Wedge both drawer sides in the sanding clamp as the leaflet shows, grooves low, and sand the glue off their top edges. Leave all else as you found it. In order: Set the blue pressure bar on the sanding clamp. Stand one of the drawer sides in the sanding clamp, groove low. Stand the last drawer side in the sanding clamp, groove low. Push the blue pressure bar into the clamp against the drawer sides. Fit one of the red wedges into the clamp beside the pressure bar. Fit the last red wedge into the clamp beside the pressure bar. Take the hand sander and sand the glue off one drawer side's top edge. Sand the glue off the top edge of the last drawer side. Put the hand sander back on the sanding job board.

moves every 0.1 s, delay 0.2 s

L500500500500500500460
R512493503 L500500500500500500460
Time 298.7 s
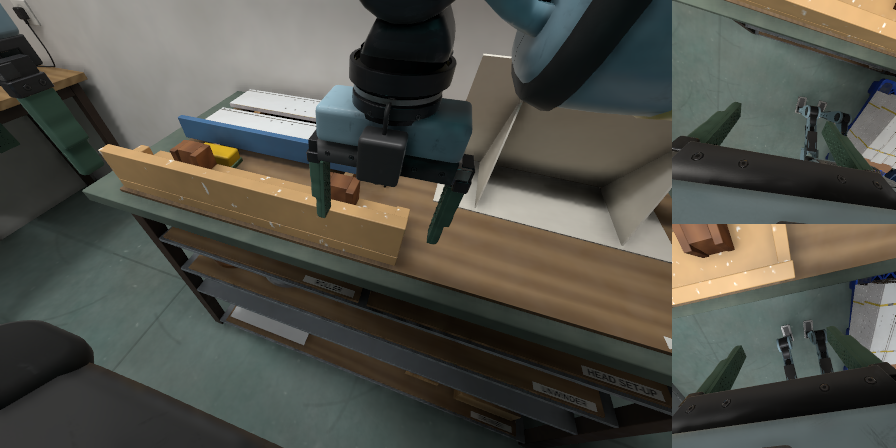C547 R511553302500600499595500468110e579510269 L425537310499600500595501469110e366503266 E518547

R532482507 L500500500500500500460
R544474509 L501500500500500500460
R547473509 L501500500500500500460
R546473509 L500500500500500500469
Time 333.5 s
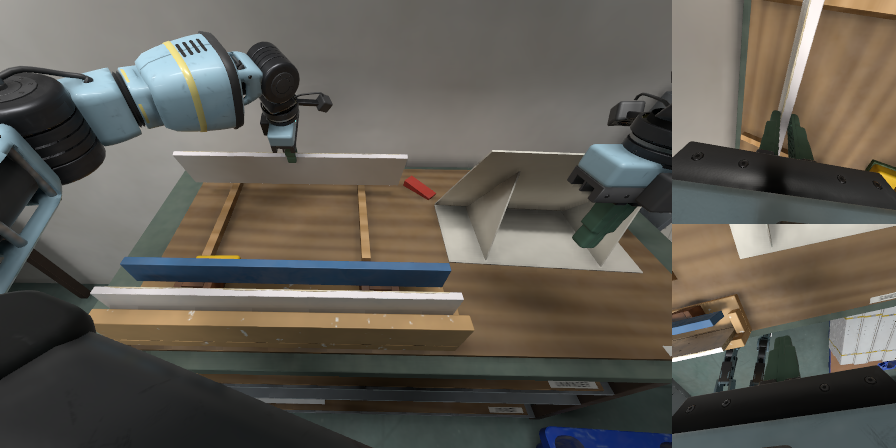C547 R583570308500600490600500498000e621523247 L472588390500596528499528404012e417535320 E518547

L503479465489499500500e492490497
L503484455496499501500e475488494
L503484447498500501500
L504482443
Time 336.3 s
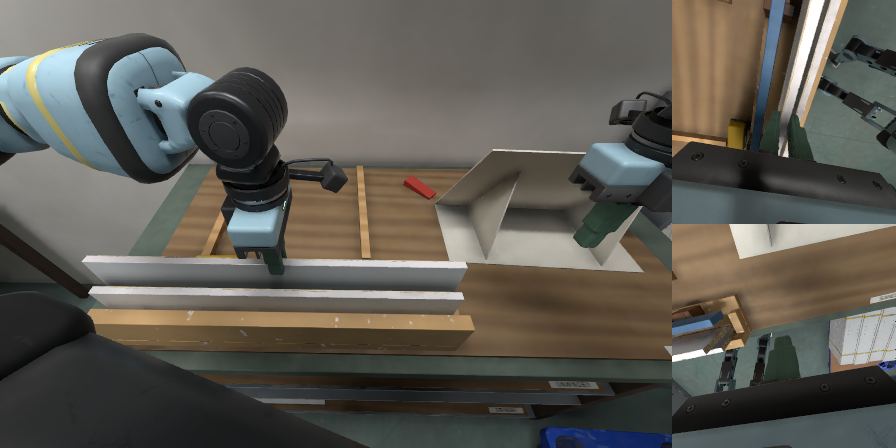C547 R583570308500600490600500498000e621523247 L478583308500600496499496400012e401528314 E518547

L499514496
L500509497
L500507498
L500503499
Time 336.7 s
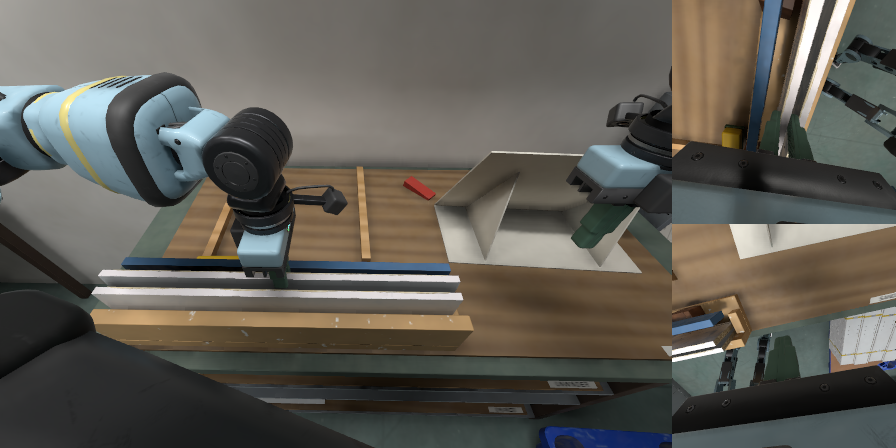C547 R583571309500600490600500498000e621523248 L478591308500600496499496400012e401533315 E518547

hold
hold
R479511505 L500500500500500500510
R457522510 L500500501500500500505
R449526512
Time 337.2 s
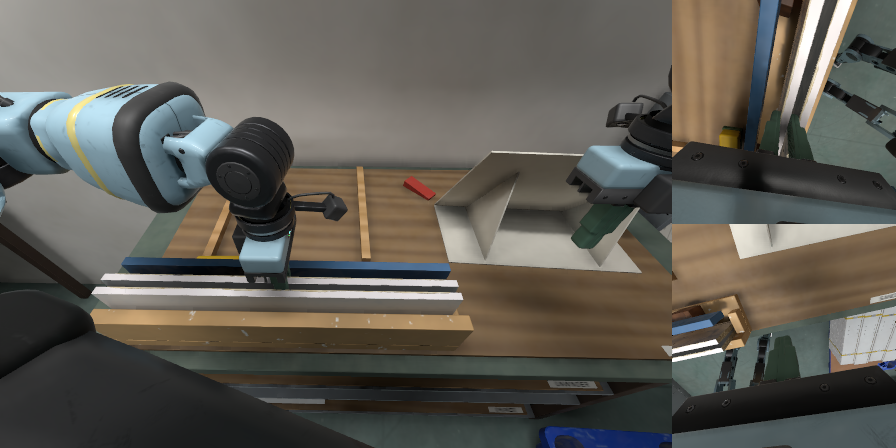C547 R583571309500600490600500498000e621523248 L478593307500600496499496400012e401534315 E518547

R451524512e475506528 L500499502
R455522510e474505526 L500493501
R461520508e476506522 L500485501
R477511505e486506513 L499476502500499500500
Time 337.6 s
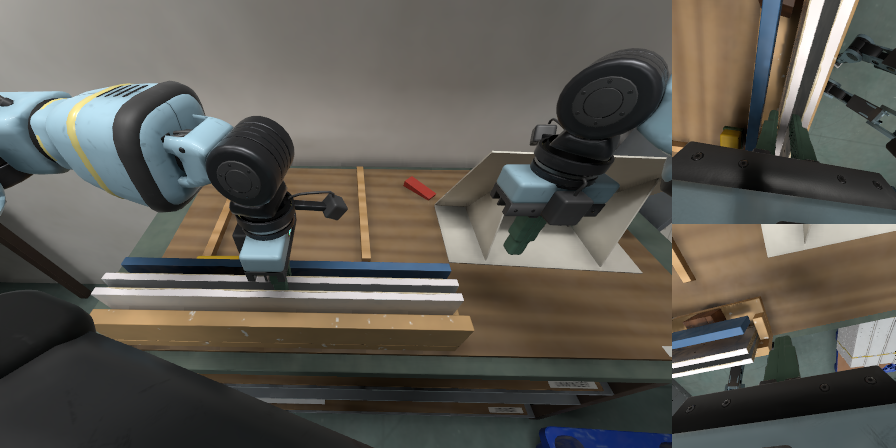C547 R563581313500600490600500498000e612526259 L478592308500600496499496400017e401534315 E518547

R493504502e496503504 L496473502500497501500e495486496
L481481503499489501500
L466491505499480501500
L454501507499474502500
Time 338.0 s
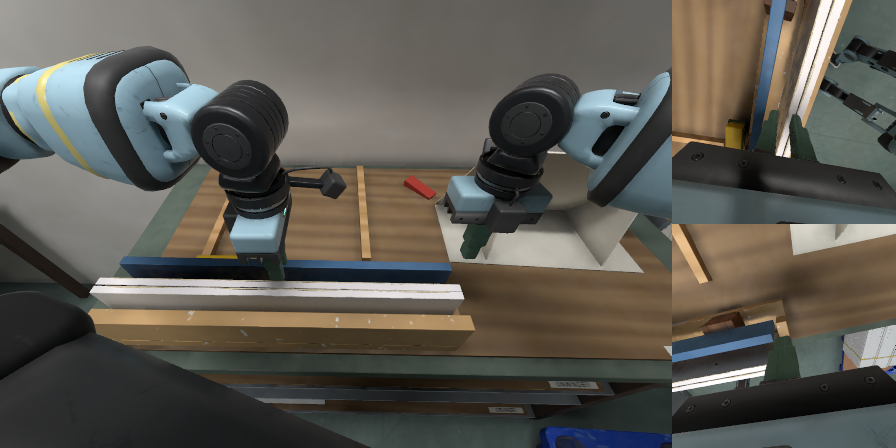C547 R552586315500599490600499498000e605528265 L477583308500600496501496400017e400529314 E518547

L450503508499471502500
L450504507499470502500
L450504507499470502500
L450505508499471502500
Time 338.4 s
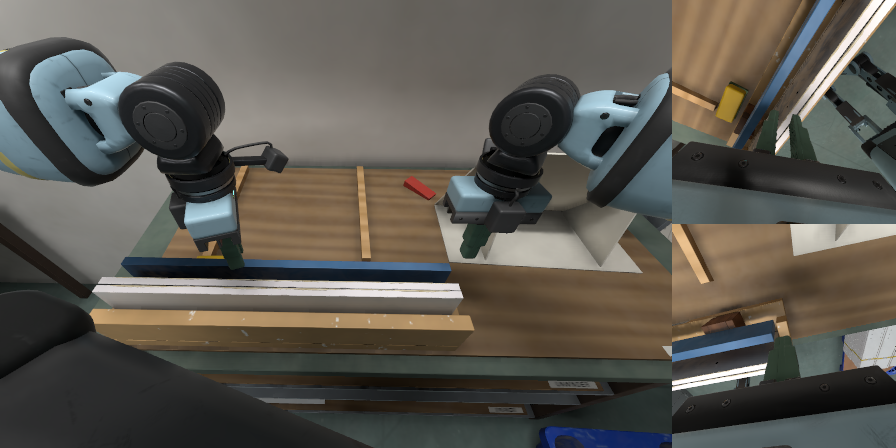C547 R553586316500600490600500498000e605528265 L459582311500600494537495407017e383532303 E518547

L449505508499471503500
L450504508499470503500
L450504508499470503500
L450504508499471503500
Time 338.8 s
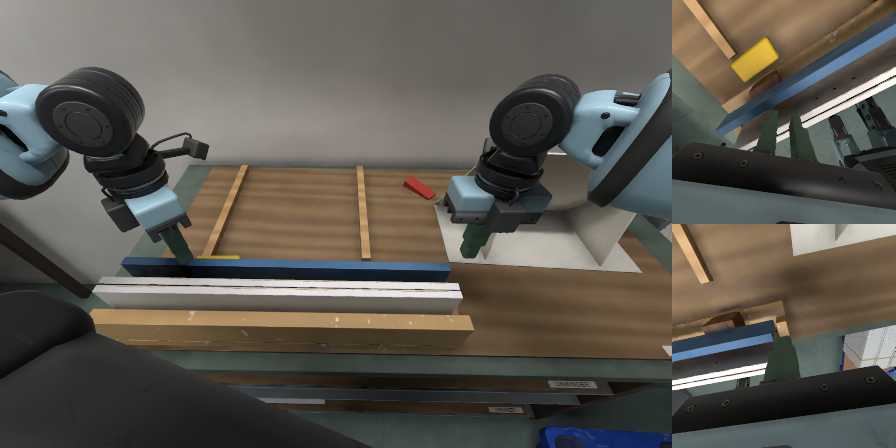C547 R553586316500600490600500498000e605528265 L436584314500600493575495434017e367537286 E518547

L450504508499471503500
L452504508499472503500
L457504507499475503500e492507478
L475502504500485502500e496506488
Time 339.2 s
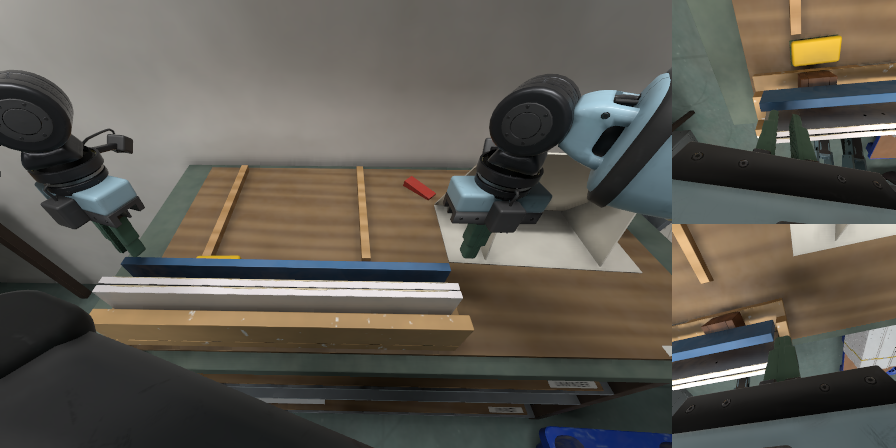C547 R553586316500600490600500498000e605528265 L414586318500600491597497474017e358541270 E518547

L492500501
hold
hold
R501509500499501500500 L500508501499500500483
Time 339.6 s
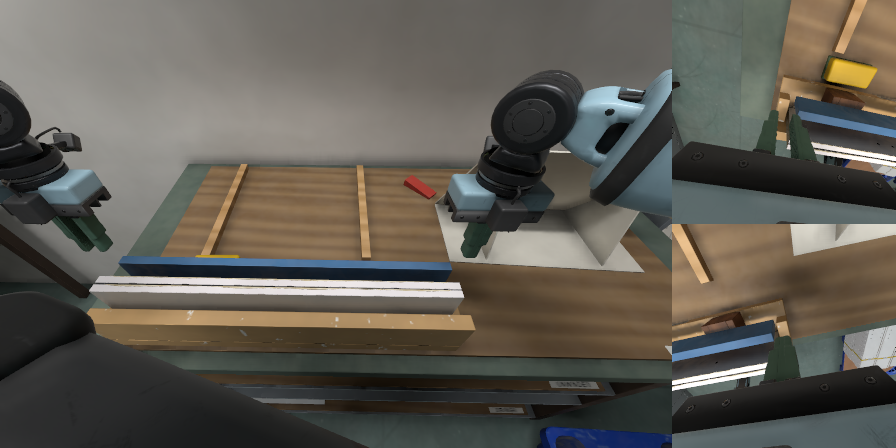C547 R552585315500600490600500498000e605528265 L401585319500600490600499498017e356542263 E518547

R502516501 L500516501
R503519501e500507501 L500518501500499500500
R502517501e500505500 L499517500500499500500e500502498
R501513500 L500514500
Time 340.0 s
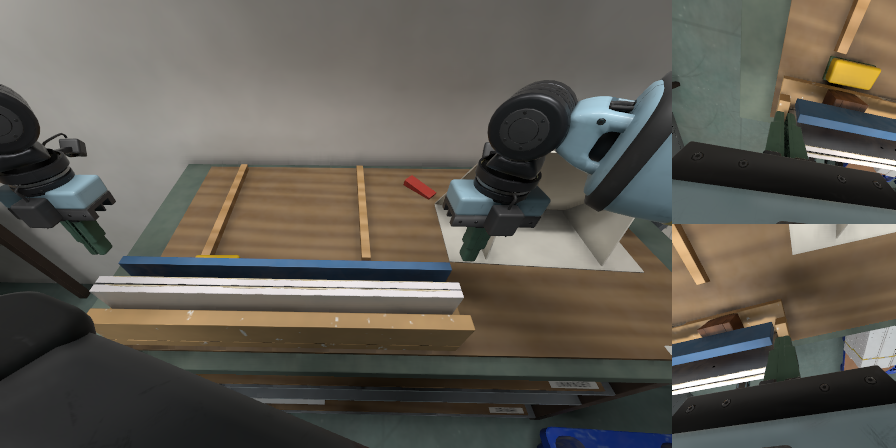C547 R553589316500599490600500497000e605530266 L401589319500599489600500498000e356542263 E518547

R499511500499500500500 L501510500
R496505501 L504505500
R493503500 L508502500
R491500500 L510501500
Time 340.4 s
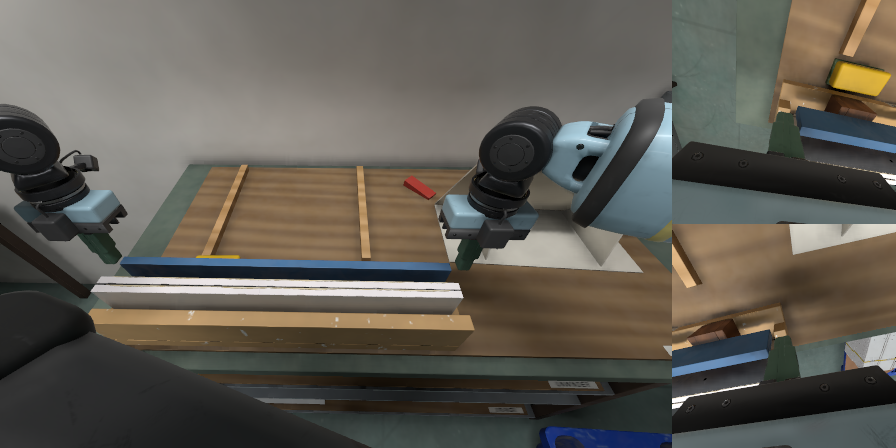C547 R553595316500599489600500497000e605533266 L401596319500599489600500499000e356543263 E518547

R490500500 L509500500499500500500
R494500500 L506500500
L503499500500500500500
R497498500 L503497498
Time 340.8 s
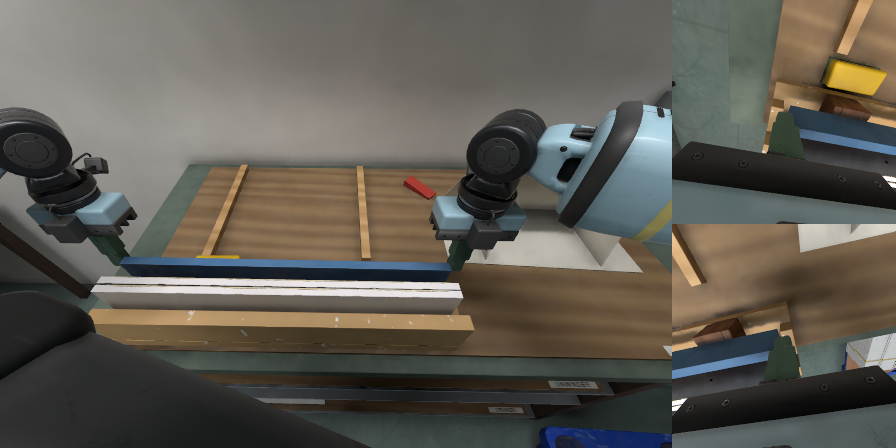C547 R550596316500599489600499497000e603533268 L405596319500599489600500499000e357543266 E518547

R496495499 L503495497
R495495493 L502495492
R494497487 L501497487
R494498484 L501498484
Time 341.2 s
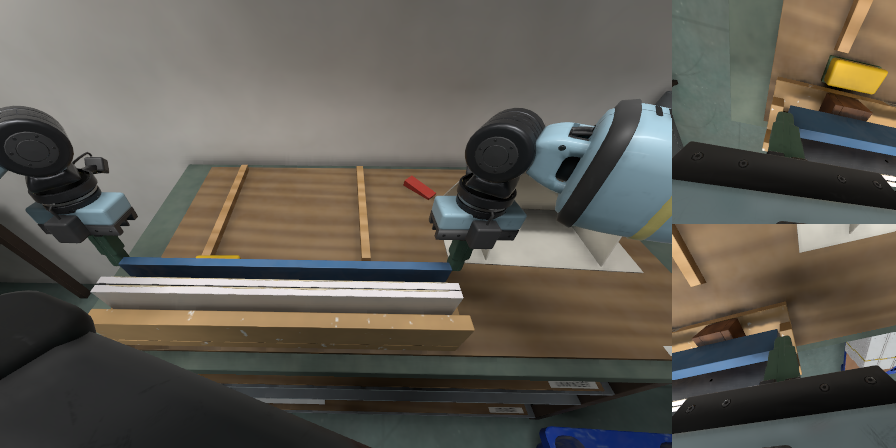C547 R550595316501599489600499497000e603533268 L405596319499599488600501499000e357543266 E518547

R494498485 L501498484
R495499488 L502499488
R495499491 L502500492500499499500
R496500495 L503501495
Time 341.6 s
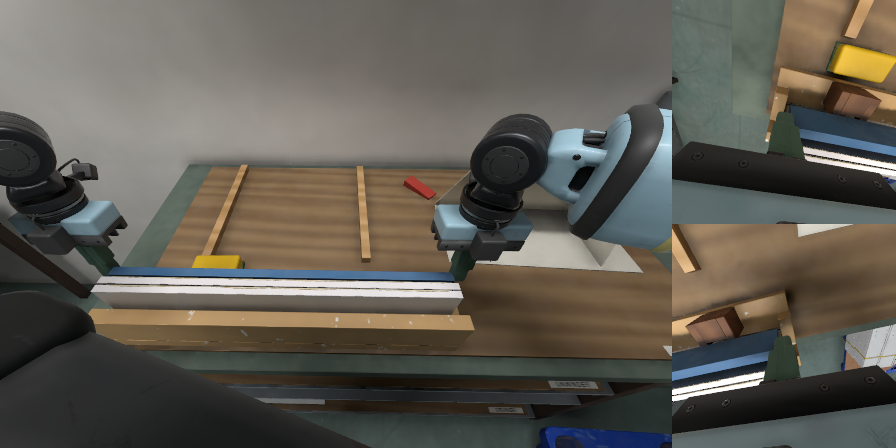C547 R549595310501599489600498497000e606533266 L404595312499599489600501499000e355544260 E518547

R496502497 L503503497
R496505499e500500500 L503506498
R496507499 L503507499
R496504499 L503504499
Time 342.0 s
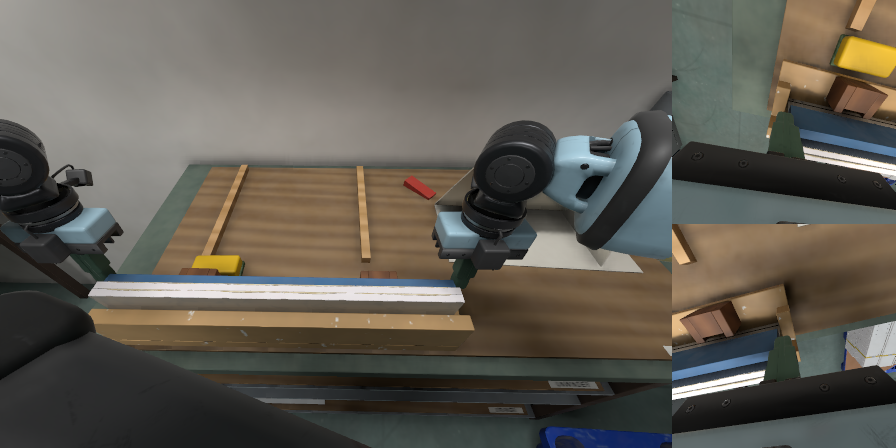C547 R549596308501599489600498497000e607533265 L404596310498599489600502500000e354544258 E518547

L503501499
hold
hold
R496501499 L503501499
R496503499 L503504499
